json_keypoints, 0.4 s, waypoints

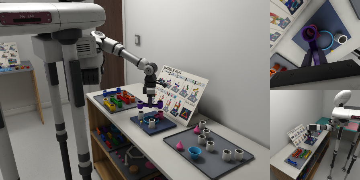R 621 23 108, 0 1 -100, -58 -82 0, 21. Base. Camera -147 -910 662, 54 76 -35, 81 -58 -2
{"arm": {"points": [621.1, 22.3, 228.2, 632.8, 39.7, 108.2, 609.1, 6.2, 108.1]}, "base": [0.0, 0.0, 0.000]}

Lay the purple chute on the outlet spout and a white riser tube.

{"arm": {"points": [621.6, 17.6, 225.1, 631.5, 31.8, 105.0, 611.1, 3.1, 105.1]}, "base": [0.0, -0.3, 0.000]}
